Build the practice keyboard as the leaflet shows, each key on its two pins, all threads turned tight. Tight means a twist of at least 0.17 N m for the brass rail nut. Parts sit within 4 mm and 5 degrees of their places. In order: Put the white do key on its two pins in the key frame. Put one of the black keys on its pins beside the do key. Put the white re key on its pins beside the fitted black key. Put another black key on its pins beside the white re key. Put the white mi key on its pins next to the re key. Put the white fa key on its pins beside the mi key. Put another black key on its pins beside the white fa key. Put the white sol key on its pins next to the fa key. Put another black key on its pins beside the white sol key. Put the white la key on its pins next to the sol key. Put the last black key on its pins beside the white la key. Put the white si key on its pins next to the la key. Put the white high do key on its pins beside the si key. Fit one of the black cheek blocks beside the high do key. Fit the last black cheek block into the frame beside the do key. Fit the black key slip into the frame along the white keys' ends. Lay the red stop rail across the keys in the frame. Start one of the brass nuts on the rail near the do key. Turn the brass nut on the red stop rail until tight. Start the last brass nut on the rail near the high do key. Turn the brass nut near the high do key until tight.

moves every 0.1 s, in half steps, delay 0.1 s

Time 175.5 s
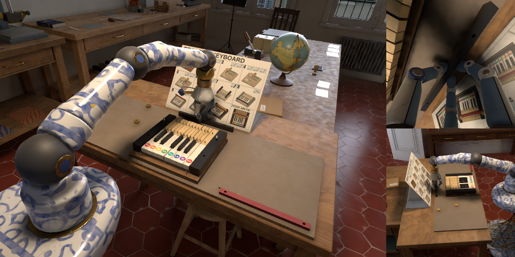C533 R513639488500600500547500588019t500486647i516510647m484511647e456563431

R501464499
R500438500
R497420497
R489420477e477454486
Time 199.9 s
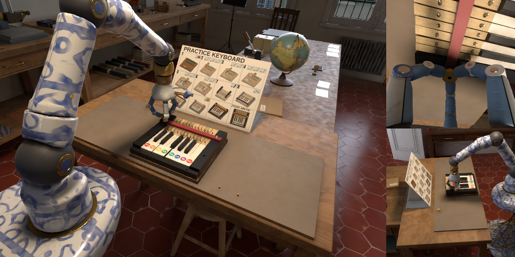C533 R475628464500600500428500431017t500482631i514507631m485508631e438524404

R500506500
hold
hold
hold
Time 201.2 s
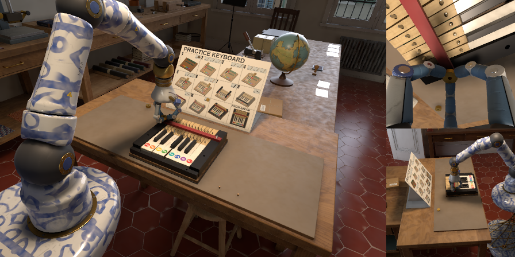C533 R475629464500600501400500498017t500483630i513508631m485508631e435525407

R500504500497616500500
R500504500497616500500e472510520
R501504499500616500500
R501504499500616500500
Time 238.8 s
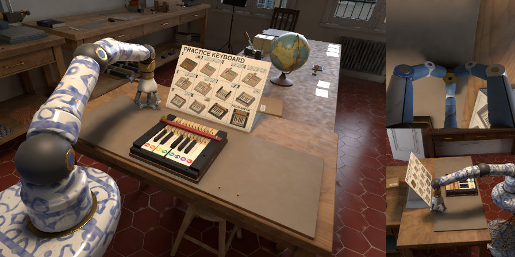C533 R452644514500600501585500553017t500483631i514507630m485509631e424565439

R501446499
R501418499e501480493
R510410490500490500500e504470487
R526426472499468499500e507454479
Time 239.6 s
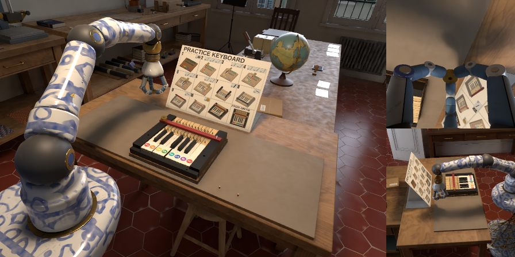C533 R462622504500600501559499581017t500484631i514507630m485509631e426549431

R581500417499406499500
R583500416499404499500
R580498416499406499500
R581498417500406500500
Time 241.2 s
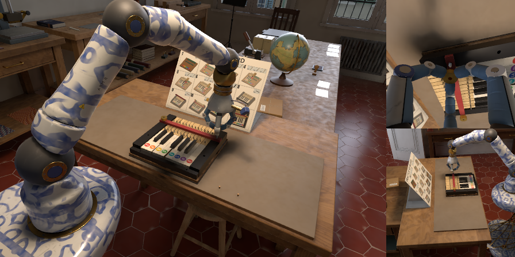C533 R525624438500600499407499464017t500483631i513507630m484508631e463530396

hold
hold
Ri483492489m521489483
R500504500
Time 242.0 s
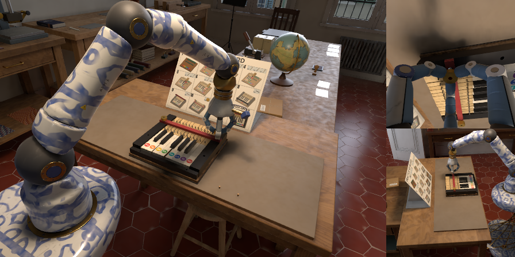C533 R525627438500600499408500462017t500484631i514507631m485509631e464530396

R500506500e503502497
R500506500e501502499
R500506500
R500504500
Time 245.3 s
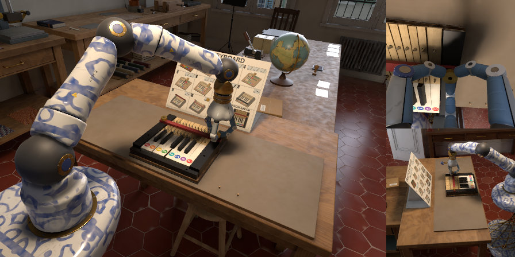C533 R525629438500600501552500415017t500483631i514507631m485508630e449544423

R500504494499614501500
R500504494499614501500e490530524
R500504497499614501500
R500504497497614500500
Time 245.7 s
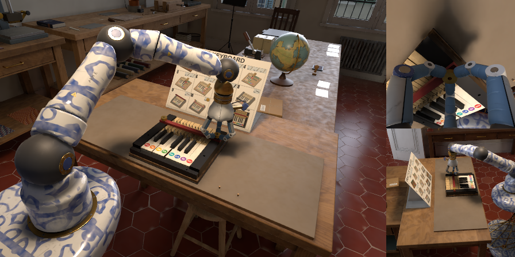C533 R525629438500600501471501404017t500483631i513507631m485508631e447550427

R500506497499614501500
R500506497499614501500e496530518
R500504497499608501500
R501504499499566501500
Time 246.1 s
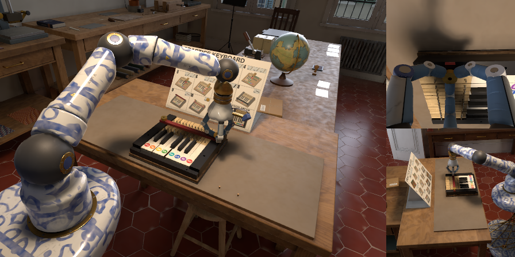C533 R525629438500600500409500458017t500483630i513507631m484508631e445555431

R501506499500524500500
hold
R501504499
Rt500509495i486495492m516491489
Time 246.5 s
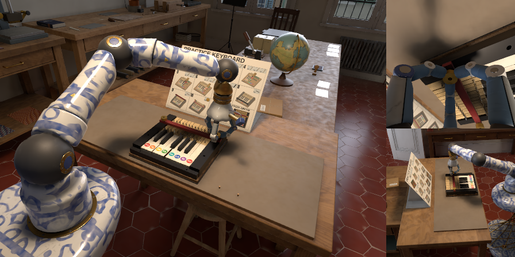C533 R525629438500600500401500486017t500484630i513508631m484508631e444557432

Rt500503499i495498498m506496497
R501504499499498501500t500499500i499500500m501500500
R501504499499490501500t500499500i501500500m499500500
R501504499500474500500t500498500i501500500
R501502499500438500500t500498500i502501500m499500500e503490494
R500500500500404500500t500495501i505503500m498502500
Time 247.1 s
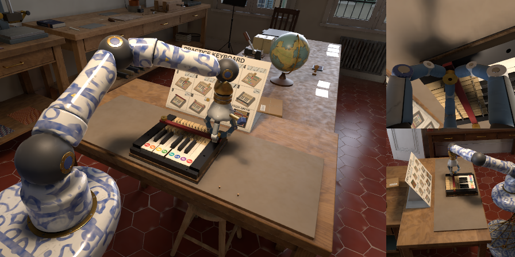C533 R525630438500600500403500478021t500482631i515508631m482509632e445556432

R500500500501388501500t500494501i506504500m497504500
R499500499503382500500t500496501i505503501m497505500e506474483
R500500500501382499500t500498501m499502501
R500498500501384499500
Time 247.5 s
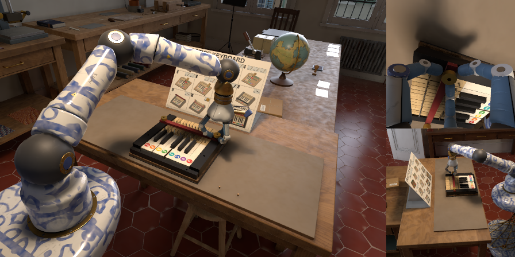C533 R525630438500600500447500415032t500476632i520512632m479512632e446552429

R501498499501384499500
R500498500500382500500e510476479
R499498501500384500500
R499500501501384501500
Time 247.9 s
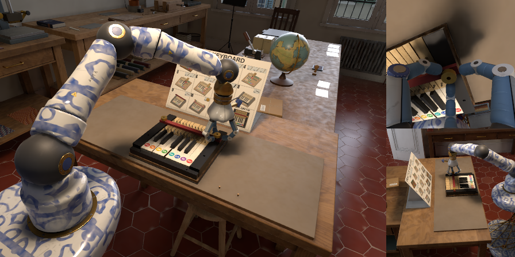C533 R526630438500600500530500405033t500475633i521512632m479512633e448546424

R500498500501384501500e513478476
R500498500501384499500
R500500500501384499500
R500498500500384500500
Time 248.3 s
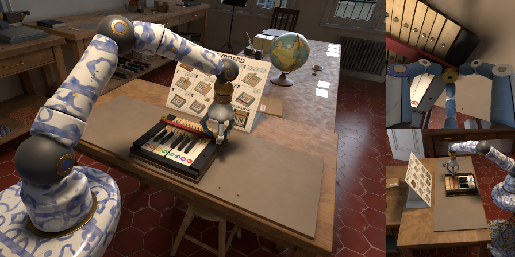C533 R525630438500600500592500461033t500475633i521512632m479512633e451541419

R500498500500384500500e514486477
R500498500501384501500
R500500500501382501500
R501498499500382500500
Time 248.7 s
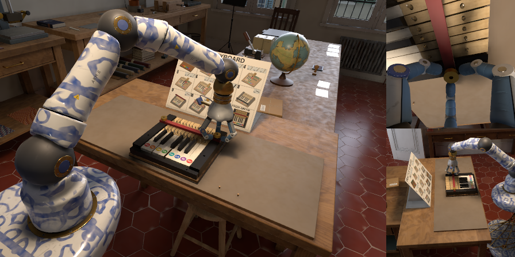C533 R525630438500600500589500545033t500475633i521512632m479512633e454537413

R500500500501384499500
R499498501501384499500e513488479
R500498500500384500500
R500500500500382500500
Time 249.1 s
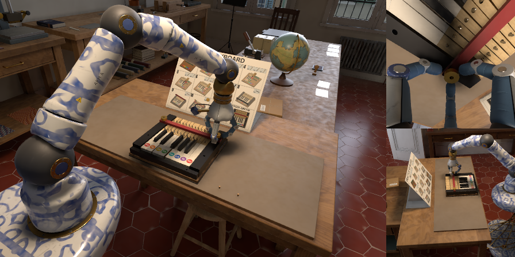C533 R525630438500600500523500597033t500475633i521512632m479512633e457534408

R501500499500384500500
R500498500500384500500
R499498501500384500500e513494479
R500498500501384499500
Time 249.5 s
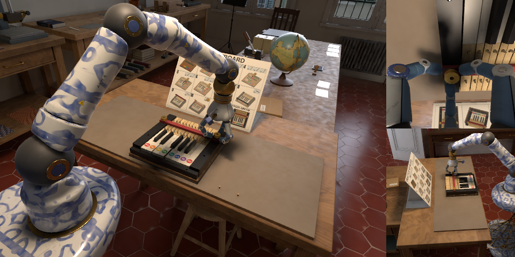C533 R526630438500600500440500580033t500475633i521512632m479512633e461532402

R500500500503382500500
R500500500500384500500
R500500500500384500500
R500498500500392500500
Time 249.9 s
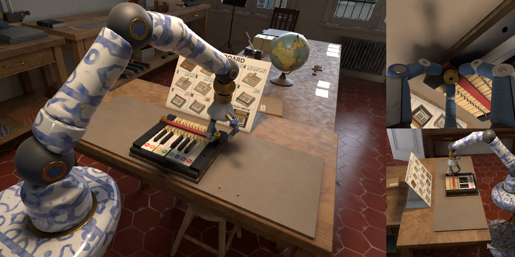C533 R526630438500600500400500506033t500475633i521512632m479512633e465531397

R501498499501432499500
R500500500501476499500
hold
hold
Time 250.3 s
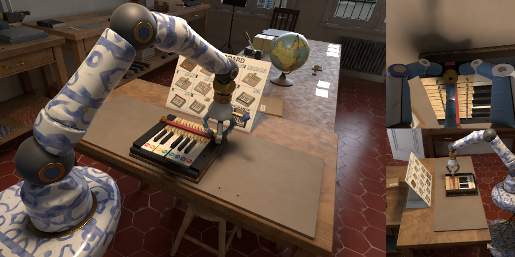C533 R526630438500600500410500456033t500475633i521512632m479512633e467531394

R499498499t500504500i498499500m502499500e506500492
Rt500506500i493496500m507496500e509500489
R500498500500502500500i492495500m509495500
R499500501500504500500t500504500i496498500m505497500
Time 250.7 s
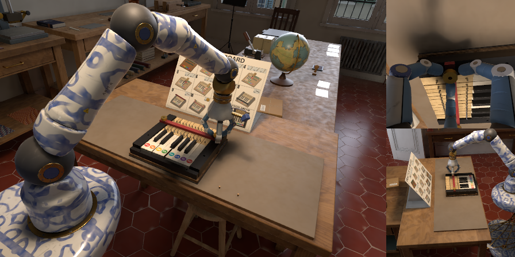C533 R525630438500600500410500456028t500479633i519511632m481511633e467531393

R499500501500510500500t500503500i496498500m499500499e504500496
R500500500501522501500t500501498i495498497m505497496
R500500500500560503500t500507494i487493491m514492490
R499500501499596501500t500510493i485491488m518489488
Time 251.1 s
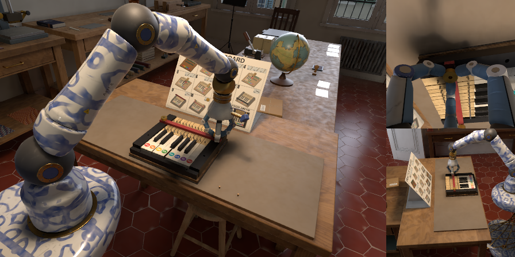C533 R525630438500600500407500464021t500481633i515508633m483510633e468531392

R500500500499612499500t500510493i484492488m517489488
R500498500500616500500t500511493i482493487m517488487
R500498500500618500500t500512492i480493485m518487485
R501498501499616501500t500513492i479493484m519486484
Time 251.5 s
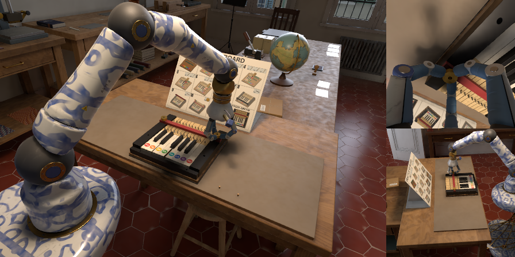C533 R525630438500600500408500540017t500483631i515505631m486510632e465531396

R500498500499616501500e481506527
R501498499500618500500i479494484
R501498499500616500500
R501498499499616501500
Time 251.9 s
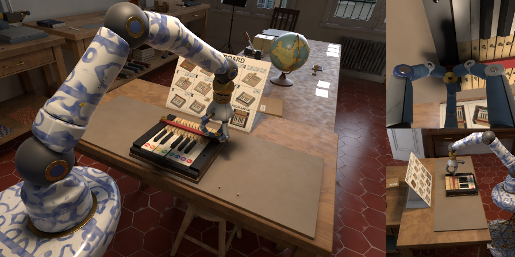C533 R525630438500600500471500596017t500483631i514505631m486510632e461532401

R501498499499616501500i478494484m518485484
R501498499499616501500
R501500499500616500500e481510530
R500500497500618500500
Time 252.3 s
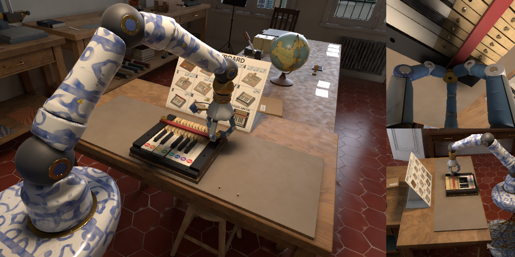C533 R525630438500600500554500584017t500483631i514505631m486510632e458533406

R500500497499618501500i478495484m518484484
R501500496499616501500
R500500497499616501500
R499500496500616500500
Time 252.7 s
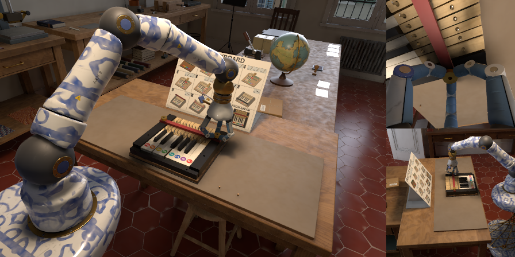C533 R525630439500600500599500513017t500483631i514506631m486510632e455536412

R499500496500616500500e481518527
R499500496499618501500
R499500496499618501500
R499500496500618500500i478496484m518484484
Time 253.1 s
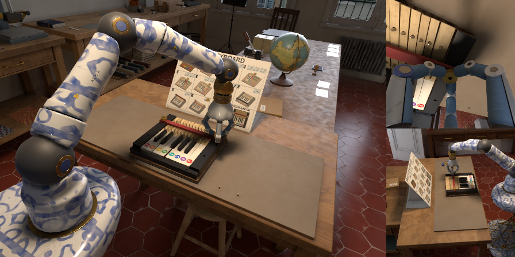C533 R525630439500600500574500433017t500483631i514506631m486509632e452540417

R497500497500616500500
R497502497499616501500e484526530
R497502497499616501500
R496502499497616500500
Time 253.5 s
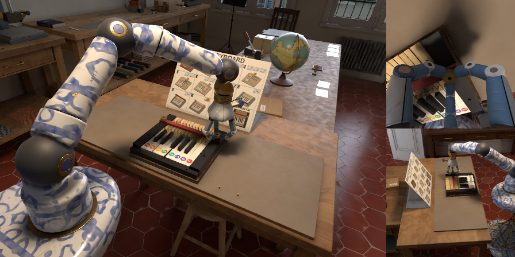C533 R526630438500600500497500400017t500483631i513507631m484508632e449544423

R496502499497616500500e486530525
R497502500499618501500e486538528
R497502500500618500500
R497502500500608500500
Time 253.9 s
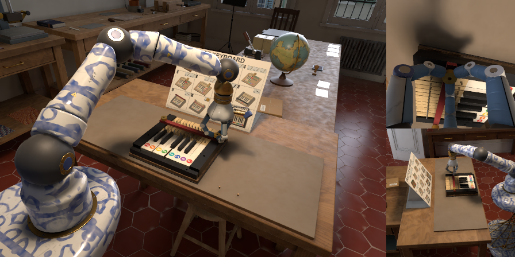C533 R525629438500600500421500438017t500483631i512507631m484508632e446551428

R499502501499568501500
Ri480494485m521487483
hold
hold
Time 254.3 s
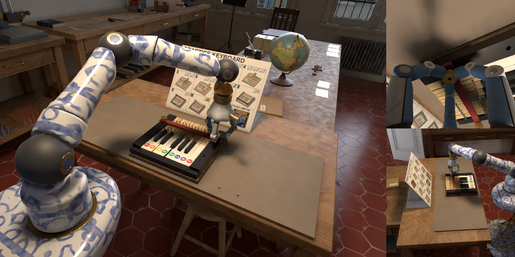C533 R525630438500600501401500486017t500483631i512507631m483508632e445554430

Rt500506496i489497493m512493493
R499500501499496499500t500499500i499500500m501499500
R499500501499488499500i501500500m500499500
R499500501500474500500t500499500i501501500m499500500e501500501
R500500500499438501500t500499499m499500499
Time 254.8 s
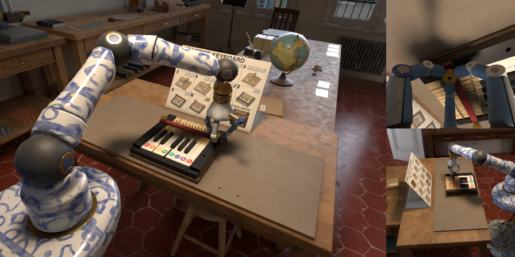C533 R525629438501600500402501480021t500481632i514508632m482508633e445554430

R500500500500402500500t500498499i501501499m498501499
R500500500500384500500t500494500i506503499m496504499
R500500500501382499500t500495501i508503500m497504500e509476480
R500500500501382499500t500497501
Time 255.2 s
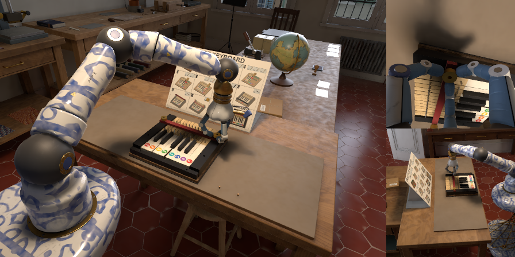C533 R525629438500600500439500421028t500477631i517511631m479510632e446550428

R500498500500382500500t500500501i503501501
R500496500500384500500i500500501
R500498500501384501500
R499500499503382500500e511478477
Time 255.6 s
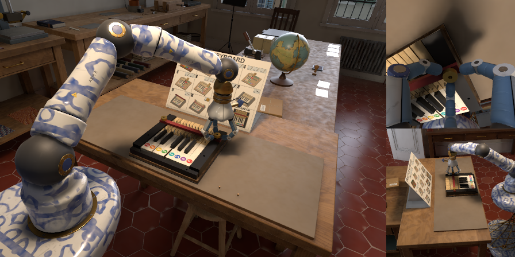C533 R525629438500600500521500402033t500476632i522512632m478512632e448545423

R500500500501382499500
R500498500500382500500
R500498500500382500500
R501498499503384500500
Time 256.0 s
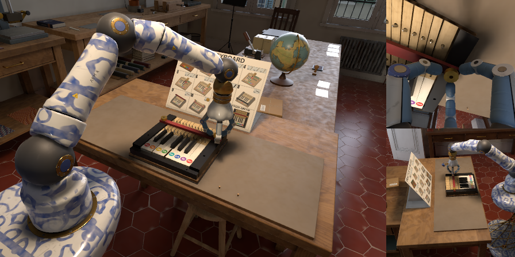C533 R525629438500600500589500453033t500476632i521512633m478512632e451540418

R500498500501382501500
R500498500500382500500e513486479
R500500500501384499500
R500500500501382499500
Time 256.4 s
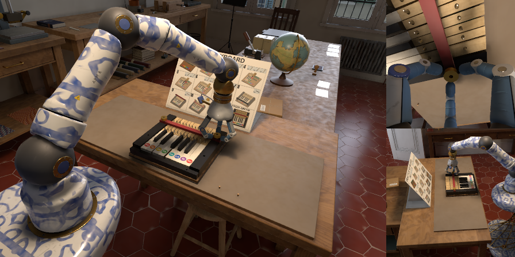C533 R525629438500600500592500538033t500476632i521512633m478512632e454536412

R501498499500382500500
R500498500500384500500
R500498500500384500500
R500500500500384500500e514494480
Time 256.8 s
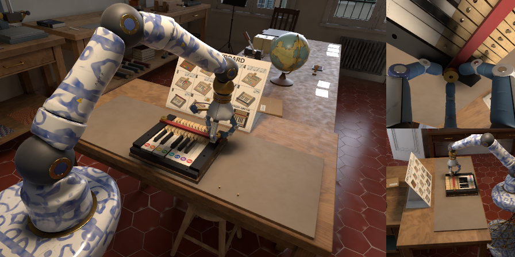C533 R525629438500600500530500596033t500476632i521512633m478512632e458533406

R500500500500384500500
R499498501500382500500
R500498500500382500500
R500500500503382500500
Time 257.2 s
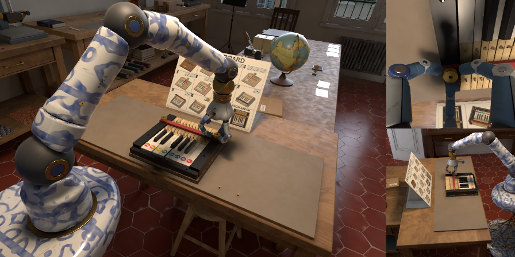C533 R525629438500600500446500584033t500476632i521512633m478512632e461532401

R500500500503384500500
R500498500500382500500e511498483
R500498500500384500500
R500500500501384499500
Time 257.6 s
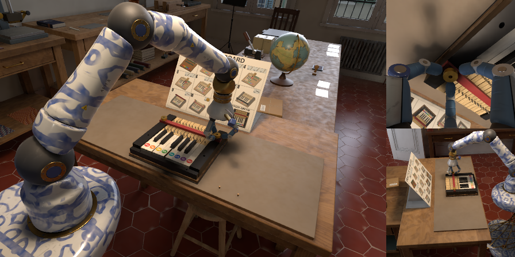C533 R525629438500600500401500511033t500476632i521512633m478512632e465531397

R501498499501392499500e521500470
R500498500500430500500
R500500500500474500500
hold
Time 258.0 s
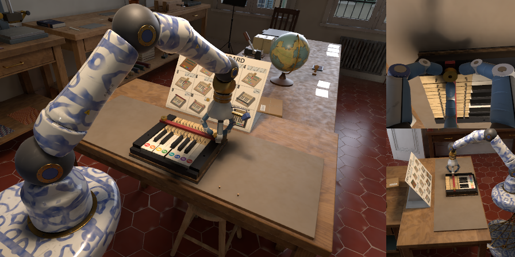C533 R525629438500600500413500451033t500476632i521512633m478512632e469531392

hold
Rt500502500i497499500m502499500e504500493
Rt500508500i493496500m507496500
R501500499500502500500t500501500i498499499m502499499
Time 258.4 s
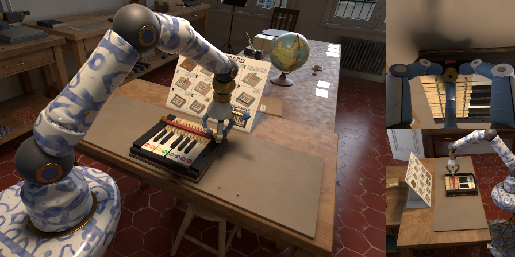C533 R525629438500600500413500451031t500477632i520512633m479512633e469531391

R500500500500504500500t500506497i492495495m509495495e507500493
R500500500500510500500t500502500i497498500m503499500
R501500499500522500500i501500501m501500501
R500500500500560500500t500501500i497498499m503498499
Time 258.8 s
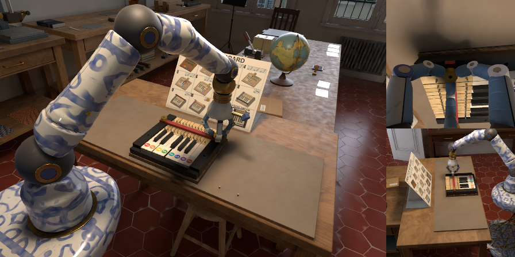C533 R525629438500600500410500456021t500482632i516509632m484510632e470531390

R500500500500596500500t500507495i488493491m512492491
R500500500500614500500t500513490i481490484m519488484
R500500500499616501500i481490484m519488484
R501498499499616501500m518489485
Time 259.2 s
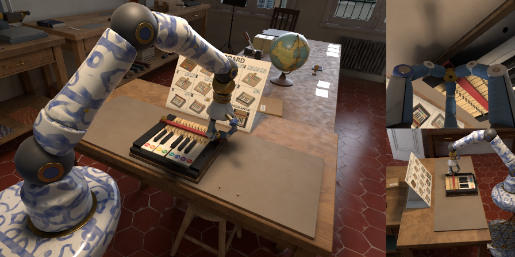C533 R525630438500600500403500524019t500482631i515508631m485509631e467531393

R500498500500618500500
R500498500500616500500
R500500500500616500500
R500500500500618500500
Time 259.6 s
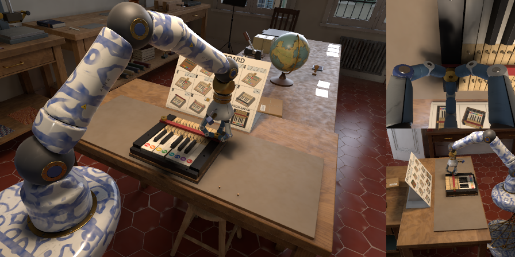C533 R525630438500600500456500590019t500483631i515508631m485509631e464531397

R500500500500618500500
R500500500500618503500e481508527
R500500500499618501500
R500500500499618501500
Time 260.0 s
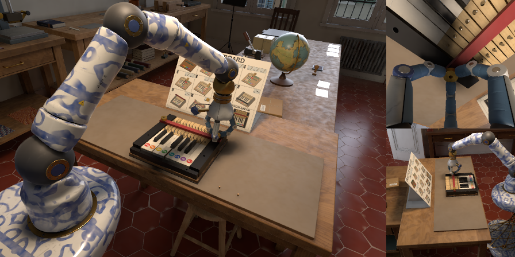C533 R525630438500600500541500591019t500482631i515508631m485509631e461532402

R500500500500616500500
R500500500500616500500
R500500500500616500500
R500500500500616500500
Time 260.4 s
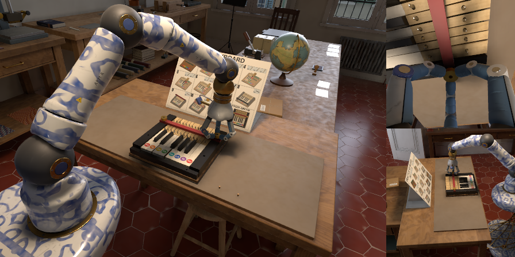C533 R525630438500600500596500528019t500482631i515508631m485509631e457534408

R500500500499616501500e481516530
R500500500499616501500i480491484
R500502500500616500500
R501502499500618500500
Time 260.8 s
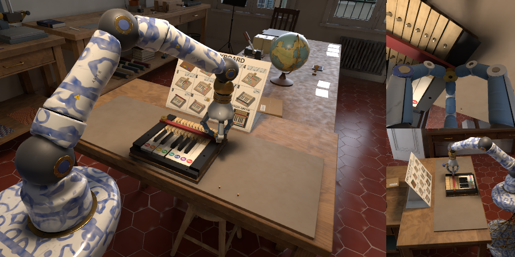C533 R525629438500600500583500445019t500482631i515508631m485509631e454537413

R500502500497618500500
R500502500497616500500
R501502499500616500500e484524530
R500502497500618500500
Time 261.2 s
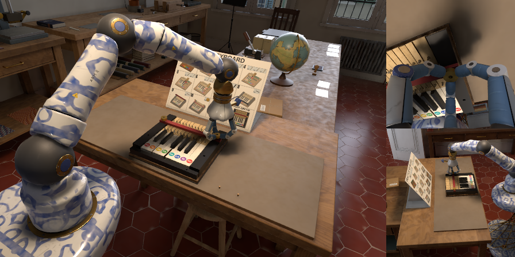C533 R525629438500600500512500401019t500482631i515508631m485509631e451540418

R501502499499618501500
R501502499499616501500
R500502497497618500500e486536531
R500502497497616500500
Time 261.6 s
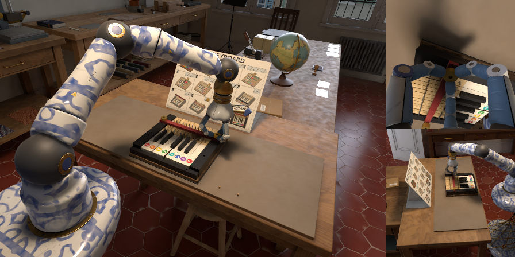C533 R525629438500600501431501427019t500482631i515508631m485509631e448545424

R501502499499610501500
R500502497499568501500
R500502497500526500500
Ri480492485m518488485
